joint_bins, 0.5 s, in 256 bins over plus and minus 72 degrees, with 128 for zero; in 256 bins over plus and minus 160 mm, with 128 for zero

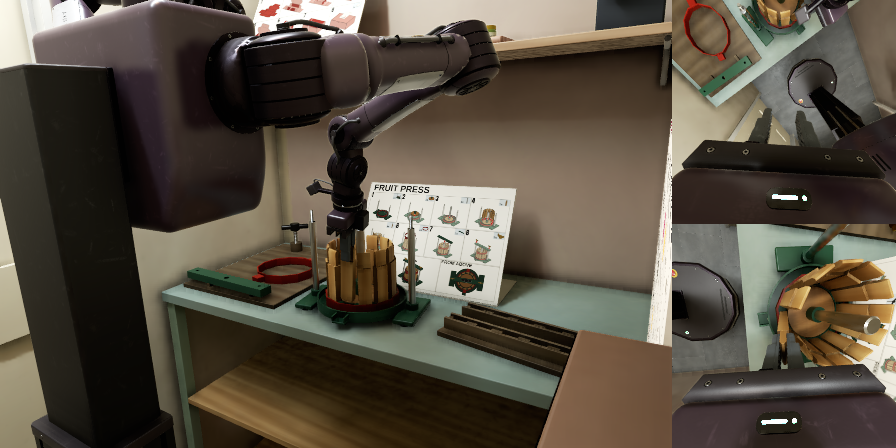R joints 97 26 -115 106 -55 -8 71, 468 -37 175, 19 17 -97, 97 9 21, 8. L joints 158 39 -115 127 -76 53 135, 332 138 479, 0 0 -100, -63 -78 0, 34. Torso joints 854. Base. Camera -394 -600 495, 80 55 -23, 55 -83 -5

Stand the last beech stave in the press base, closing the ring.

128 128 128 128 128 128 127 0 128 128 128 128 128 128 128 79 128 128 128 128
